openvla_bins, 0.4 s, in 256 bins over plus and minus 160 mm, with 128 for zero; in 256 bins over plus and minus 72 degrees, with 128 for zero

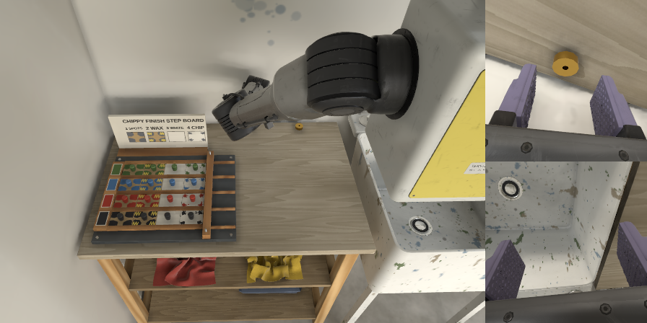R 561 9 963, -14 68 72, -95 10 -28, 94. L 35 -154 1312, -7 51 86, -95 23 -21, 56. Base. Camera 1743, 0 -67 -74

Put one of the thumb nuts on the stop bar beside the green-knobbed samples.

128 128 128 128 128 128 255 127 140 148 128 135 136 119 128 128 128
